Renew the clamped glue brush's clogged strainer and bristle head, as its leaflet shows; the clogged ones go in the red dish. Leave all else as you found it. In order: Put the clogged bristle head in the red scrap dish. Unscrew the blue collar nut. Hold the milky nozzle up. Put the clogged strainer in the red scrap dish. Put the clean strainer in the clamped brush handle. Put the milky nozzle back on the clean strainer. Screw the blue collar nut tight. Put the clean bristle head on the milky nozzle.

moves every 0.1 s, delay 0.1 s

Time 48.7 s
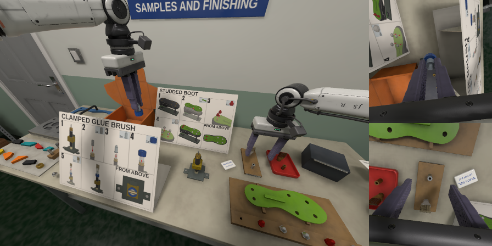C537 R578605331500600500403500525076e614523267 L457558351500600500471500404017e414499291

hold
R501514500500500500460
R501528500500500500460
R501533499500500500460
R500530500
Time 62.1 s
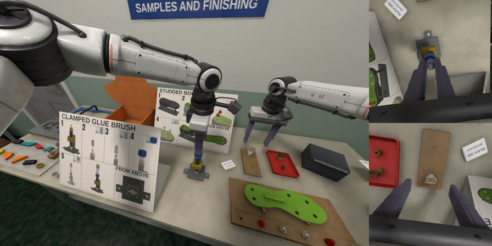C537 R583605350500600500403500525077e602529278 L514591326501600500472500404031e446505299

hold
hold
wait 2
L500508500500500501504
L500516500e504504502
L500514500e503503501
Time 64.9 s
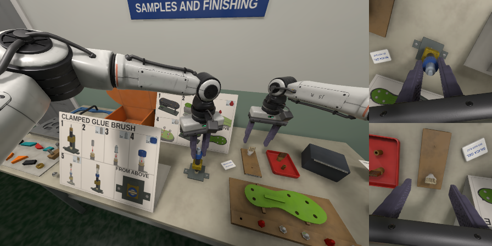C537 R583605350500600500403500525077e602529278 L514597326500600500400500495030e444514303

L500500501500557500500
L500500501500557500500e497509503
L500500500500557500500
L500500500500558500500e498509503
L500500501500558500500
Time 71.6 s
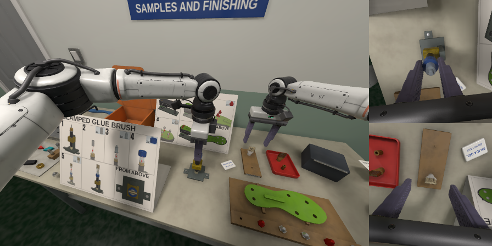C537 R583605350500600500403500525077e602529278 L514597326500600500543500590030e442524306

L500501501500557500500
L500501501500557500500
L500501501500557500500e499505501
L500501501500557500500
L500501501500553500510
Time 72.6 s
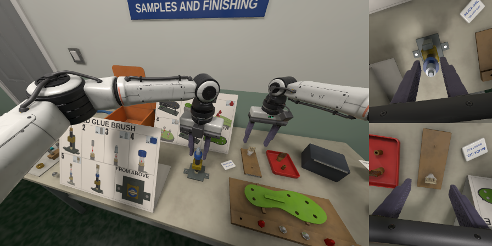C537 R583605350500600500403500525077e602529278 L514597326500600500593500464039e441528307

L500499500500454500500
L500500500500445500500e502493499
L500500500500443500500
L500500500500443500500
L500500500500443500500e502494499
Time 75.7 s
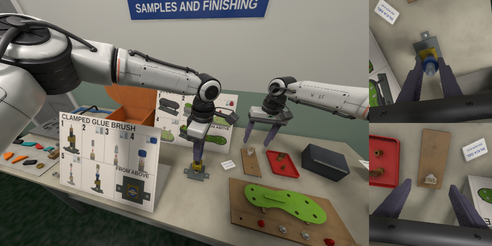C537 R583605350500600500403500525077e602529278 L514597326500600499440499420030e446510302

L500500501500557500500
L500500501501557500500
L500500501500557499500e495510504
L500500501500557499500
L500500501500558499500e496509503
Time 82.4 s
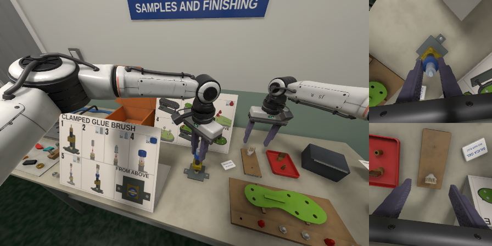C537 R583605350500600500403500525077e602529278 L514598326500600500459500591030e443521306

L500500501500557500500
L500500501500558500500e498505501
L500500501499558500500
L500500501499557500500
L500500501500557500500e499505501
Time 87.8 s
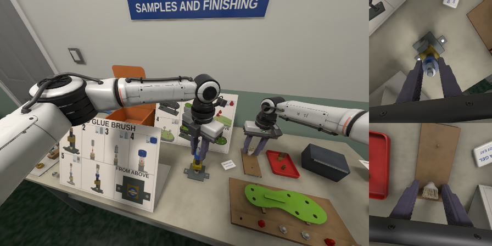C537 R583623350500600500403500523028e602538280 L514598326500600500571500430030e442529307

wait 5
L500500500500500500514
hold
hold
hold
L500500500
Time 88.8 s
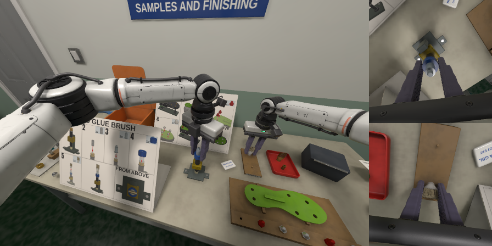C537 R583623350500600500403500523027e601538280 L514598326500600499571500429044e442529307

hold
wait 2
R500495500 L500485500
R500488500 L499469499
R500478500 L493461494
R499469499 L484460487e484478495
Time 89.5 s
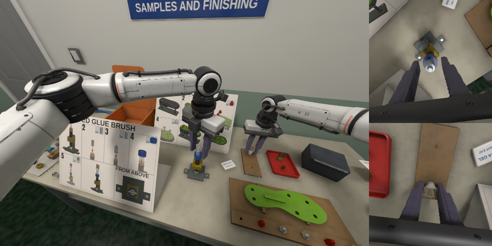C537 R583618350500600500403500523027e602535279 L513587325500600500571500429044e440525306

R493462497 L472463478e471478493
R484459494 L462468471e461482491
R467464488 L458470468
R452471483 L458470467
R446475481e488479502 L459470466
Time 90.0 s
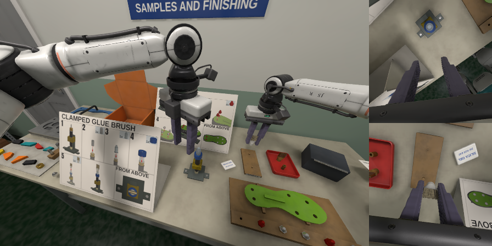C537 R572600346500600500403500523027e602524278 L496570312501600500571500429044e420515301

R446475480499501501500 L459470467
R446475480 L459471468
R446475480 L461472469499500501500e466485475
R446474481 L468478475e472482474
R446474480500501500500 L478484482e481488481
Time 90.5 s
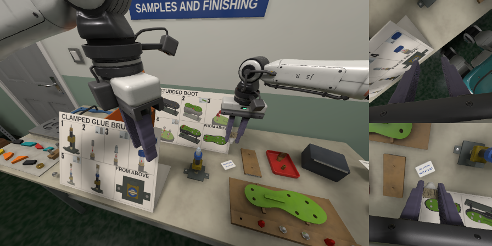C537 R540584335500600500403500524027e591514280 L473553294501600501571500429044e401508289

R447476481 L489492490
R450477482
R460481485 L500500500
R471486490e480490500
R485493495
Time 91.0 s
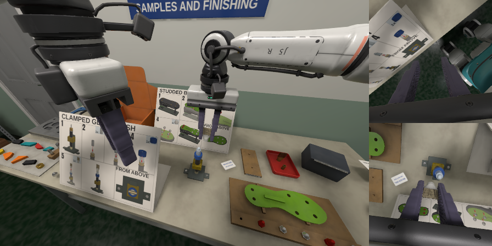C537 R517574326501600500403501525027e576507282 L470551291500600500571500429044e399507287

hold
R500500500
hold
R500503500
R500514501
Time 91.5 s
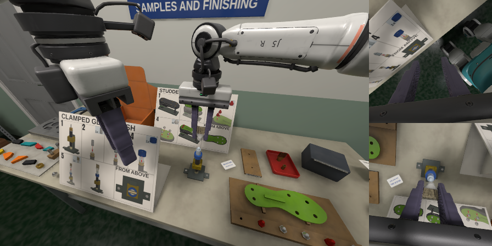C537 R514573326500600500403500525027e576506282 L470551291500600500571500429044e399507287

R500525501
R500525501
R500518501
R500509500
hold
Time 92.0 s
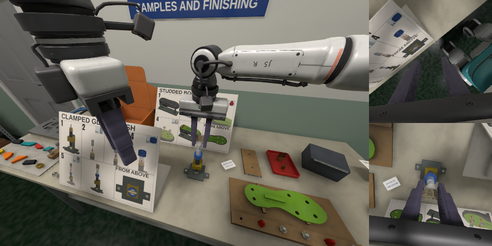C537 R514583326500600500403500525027e576511284 L470551291500600500571500429044e399507287

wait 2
R501501500
R501503500
R500505500
R500506500
R500506500
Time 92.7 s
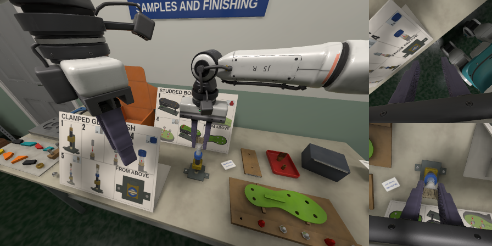C537 R514584326500600500403500525027e577511285 L470551291500600500571500429044e399507287

R500507500
R500509500
R500511500
R500511500
R500499501
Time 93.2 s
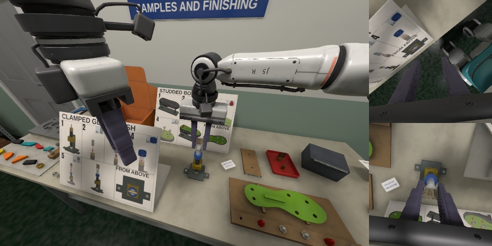C537 R514586326500600500403500525027e577512285 L470551291500600500571500429044e399507287

R500497500
hold
hold
hold
hold
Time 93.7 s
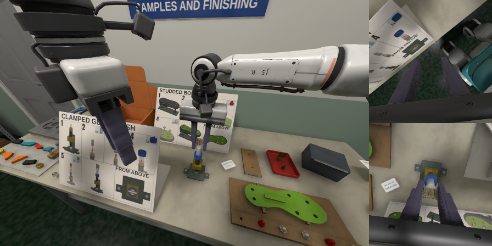C537 R514586326500600500403500525027e577512285 L470551291500600500571500429044e399507287

R500496500
hold
hold
R500496500
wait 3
R500498500
R500500500
hold
R500501500
hold
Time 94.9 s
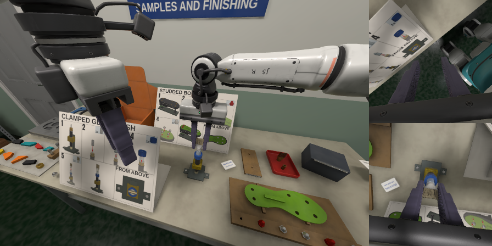C537 R514586326500600500403500525027e577512285 L470551291500600500571500429044e399507287

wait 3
R500502500
hold
hold
R500503500
R500505500
R500506500
R500507499
R500507499
hold
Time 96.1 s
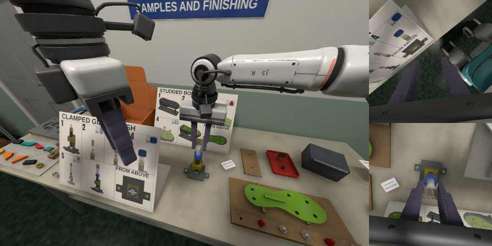C537 R514586326500600500403500525027e577512285 L470551291500600500571500429044e399507287

hold
R500504500
R500503500499500500523
hold
hold
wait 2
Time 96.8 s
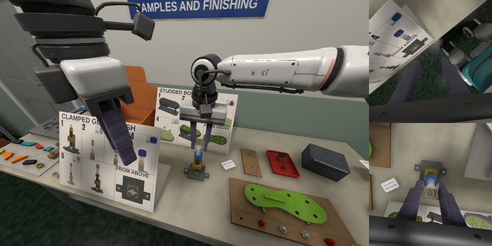C537 R514587326500600500403500525050e577513285 L470551291500600500571500429044e399507287

R500500499
hold
hold
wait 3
R500499500
hold
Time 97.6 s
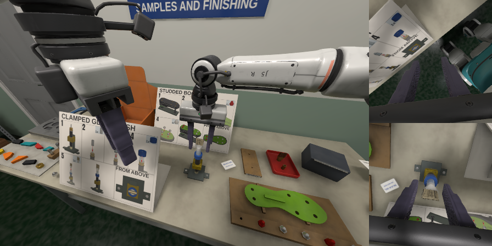C537 R514587326500600500403500525050e577513285 L470551291500600500571500429044e399507287

hold
hold
R500485500
R501468500500500500540
R505459498
R513460495
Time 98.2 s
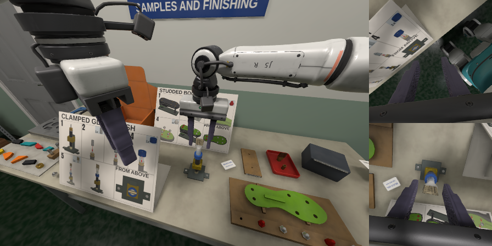C537 R515577326500600500403500525050e577508283 L470551291500600500571500429044e399507287

R530467490e525483484
R545475484e540487478
R552479481e545492475
R550481481e542496474
R540485484
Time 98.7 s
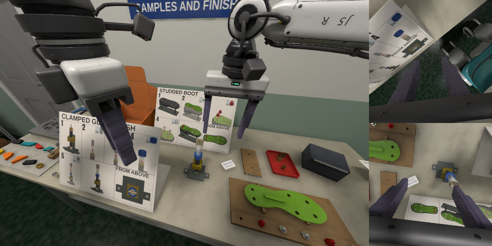C537 R538561317500600500403499525090e597502271 L470551291500600500571500429044e398507287

R528490489
R515495495
hold
hold
hold
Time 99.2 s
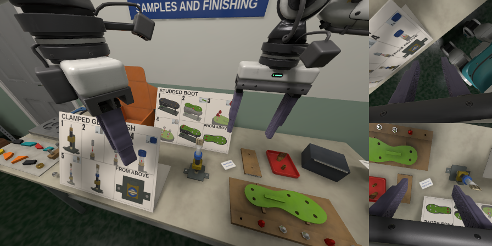C537 R546558314500600500403500525090e603502267 L470551291500600500571500429044e399507287

hold
hold
hold
R500500500
hold
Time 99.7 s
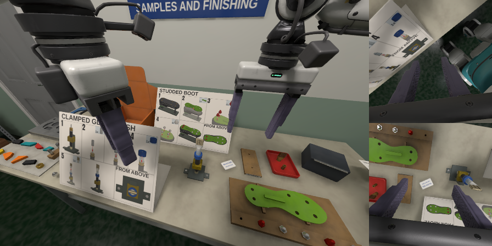C537 R546558314500600500403500525090e602502267 L470551291500600500571500429044e399507287

hold
hold
hold
hold
hold
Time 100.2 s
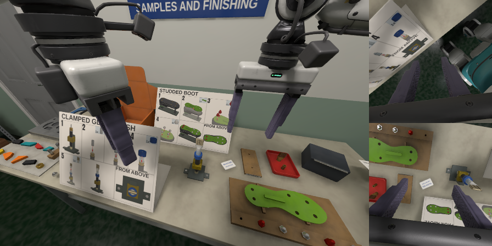C537 R546558314500600500403500525090e602502267 L470551291500600500571500429044e399507287

done
